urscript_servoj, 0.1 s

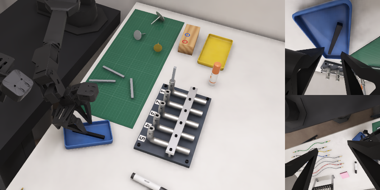R joints 49 -8 89 1 101 50, 259 -234 260, -3 -1 -100, 1 100 -1, 66. L joints 68 51 48 -33 76 85, 379 -38 41, 54 9 -84, -17 98 0, 37. Camera 732 -597 899, -22 64 -74, 91 40 7
servoj([0.8625, -0.1376, 1.5467, 0.0148, 1.7578, 0.8716]) # right
rq_move(0) # right
servoj([1.1930, 0.8827, 0.8339, -0.5837, 1.3344, 1.4817]) # left
rq_move(111) # left

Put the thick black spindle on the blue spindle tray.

servoj([1.1973, 0.8327, 0.8276, -0.5757, 1.3834, 1.4509]) # left
rq_move(29) # left
